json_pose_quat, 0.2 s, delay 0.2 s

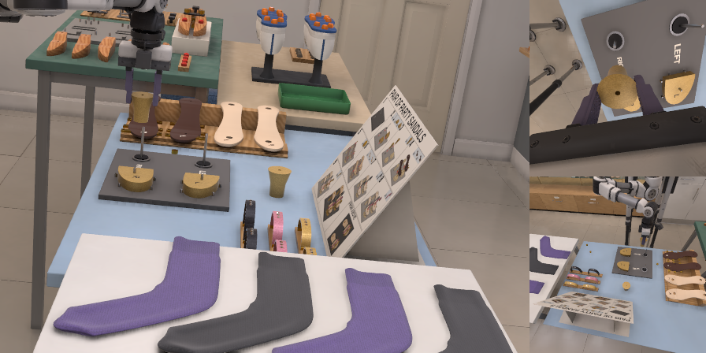R 557 -1 167, 0 -1 -100, 100 0 0, 47. Base. Camera 703 -1860 687, 7 94 -34, 99 -3 12
{"arm": {"position": [0.557, -0.001, 0.167], "rotation": [0.003, 0.708, 0.706, -0.001], "gripper": 0.047}, "base": [0.000, 0.000, 0.000]}

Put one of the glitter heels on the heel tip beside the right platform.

{"arm": {"position": [0.559, 0.037, 0.149], "rotation": [0.002, 0.708, 0.707, 0.001], "gripper": 0.037}}
